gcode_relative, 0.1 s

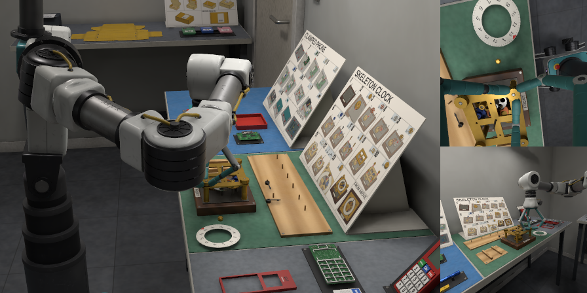R 382 -183 49, -1 1 -100, -72 69 1, 16, tips 0 -13 166, 14 4 167, -11 11 166. Camera 180 -1413 683, 17 91 -38, 98 -19 -1

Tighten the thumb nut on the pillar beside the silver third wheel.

G91 G1 X0.0 Y0.0 Z0.0 A0.1 B0.0 C-1.1 S13.5
